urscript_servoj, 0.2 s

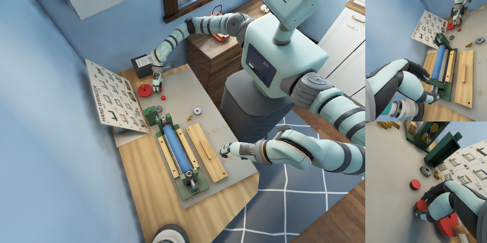R joints 42 66 -35 96 98 -63 -1, 539 -284 32, 0 -1 -100, 70 71 0, 22, tips 12 22 105, 19 56 106, 3 56 105. L joints 108 105 -80 113 139 -73 12, 451 311 316, 0 0 -100, -76 65 0, 41, tips 13 -12 105, 18 -66 106, 3 -65 105. Torso joints 215. Base. Camera 642 394 875, -14 -43 -89, -91 42 -6
servoj([0.7374, 1.1456, -0.6195, 1.6714, 1.7167, -1.0978, -0.0090]) # right
rq_move(186) # right
set_thumb([0.012, 0.022, 0.105]) # right
set_index([0.019, 0.056, 0.106]) # right
set_middle([0.003, 0.056, 0.105]) # right
servoj([1.8904, 1.8346, -1.3892, 1.9767, 2.4225, -1.2818, 0.2110]) # left
rq_move(127) # left
set_thumb([0.013, -0.012, 0.105]) # left
set_index([0.018, -0.066, 0.106]) # left
set_middle([0.003, -0.065, 0.105]) # left
set_torso([0.215])
set_base([0.000, 0.000, 0.0000])

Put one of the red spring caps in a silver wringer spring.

servoj([0.7644, 1.1783, -0.6117, 1.6976, 1.7532, -1.1295, 0.0238]) # right
rq_move(233) # right
set_thumb([0.014, 0.037, 0.101]) # right
set_index([0.018, 0.046, 0.103]) # right
set_middle([0.003, 0.051, 0.103]) # right
rq_move(125) # left
set_base([0.000, 0.000, -0.0004])
